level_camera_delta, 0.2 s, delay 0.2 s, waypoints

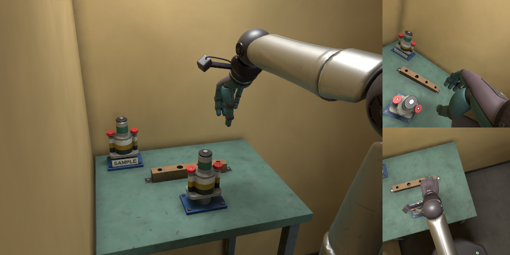R 97 329 763, 0 100 2, -21 -2 98, 50, tips 15 14 124, 21 79 125, 4 79 126, -13 80 121, -28 82 109. Base. Camera 585, 1 43 90, 100 -2 0

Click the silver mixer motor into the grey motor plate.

done
